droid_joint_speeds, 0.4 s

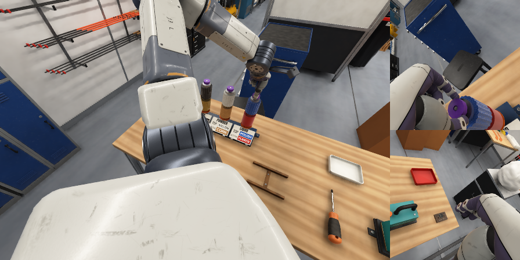R joints 99 32 -66 91 -113 98 -127, 611 -135 455, 0 0 -100, 100 0 0, 96, tips 15 -12 123, 21 106 124, 4 106 125, -13 107 122, -28 104 102. L joints 5 119 -29 114 -115 45 -95, 435 562 239, 0 0 -100, -70 -71 0, 15, tips 15 -26 124, 15 -67 126, 7 -44 67, -10 -42 60, -21 -40 54. Torso joints 819. Base. Head 79 49. Camera 66 76 647, 13 64 -76, 98 -20 0

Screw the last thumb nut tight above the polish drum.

[0.00, 0.00, 0.00, -0.01, 0.00, 0.00, 0.00, 0.00, 0.000, 0.000, 0.000, 0.000, 0.000, 0.000, 0.000, 0.000, 0.000, 0.000, 0.000, 0.000, 0.000, 0.000, 0.000, -0.17, -0.07, 0.26, 0.00, -0.03, 0.41, 0.42, 0.86, 0.002, 0.012, 0.003, -0.002, -0.014, 0.003, 0.000, 0.000, 0.000, 0.000, 0.000, 0.000, 0.000, 0.000, 0.000, 0.000, 0.000, 0.000, 0.000, 0.00, 0.00]
